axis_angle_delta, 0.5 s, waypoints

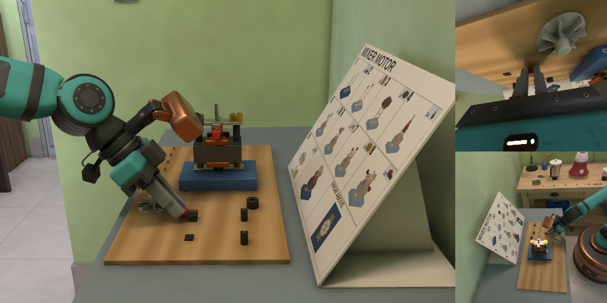R 637 158 33, 61 -6 -79, 10 100 0, 13. Camera 691 -532 379, 5 94 -34, 100 -6 -3

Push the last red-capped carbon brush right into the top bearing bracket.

position: -0.4 2.2 8.3; rotation: 0.02 -0.02 -1.00 16.4; gripper: 0.0
